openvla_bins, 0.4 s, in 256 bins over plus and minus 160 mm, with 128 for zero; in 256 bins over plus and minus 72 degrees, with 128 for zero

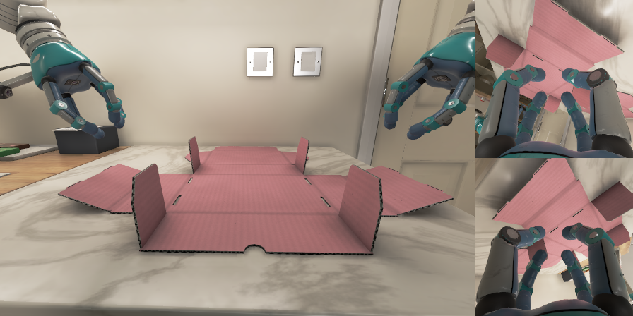R 255 -52 306, -51 82 25, -86 -47 -21, 33, tips 0 -23 123, 23 0 123, 0 23 123, -23 0 123. L -212 -55 321, 55 83 11, -78 46 42, 32, tips 0 23 123, 23 0 123, 0 -23 123, -23 0 123. Base. Head 6 15. Camera 144, 0 -97 -26

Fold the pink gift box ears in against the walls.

96 125 114 146 116 98 66 128 128 128 128 128 128 128 128 128 128 128 128 160 120 139 147 191 154 65 128 128 128 128 128 128 128 128 128 128 128 128 128 128 128 128 128
